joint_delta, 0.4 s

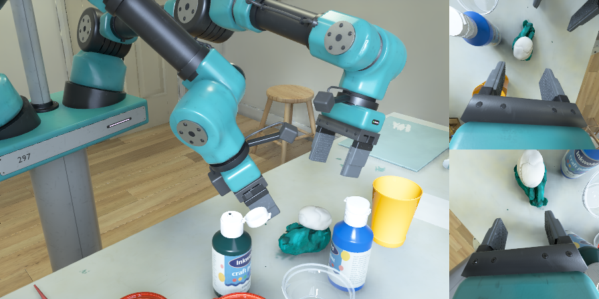R joints -13 55 86 1 21 -44, 749 -49 94, 31 40 -86, 79 -61 0, 70. L joints -12 76 26 2 83 -97, 834 54 152, -9 -36 -93, -94 33 -4, 64. Camera 1077 -565 483, -56 71 -43, 79 62 0

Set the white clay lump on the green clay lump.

done
